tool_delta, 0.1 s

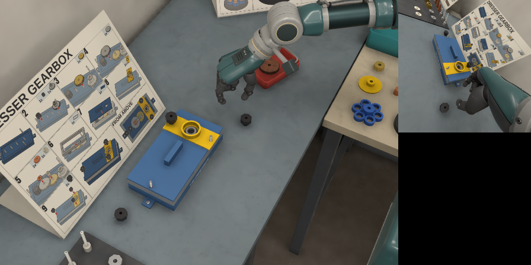R 82 935 820, 0 100 1, -97 0 -23, 22, tips 15 21 124, 15 73 126, 6 43 74, -10 40 66, -22 39 60. Base. Camera 1043, 0 79 61, 100 0 0

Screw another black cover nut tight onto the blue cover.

R501473515500501463501t500499501i500500499m500501500r500500500l500500500 B500500500
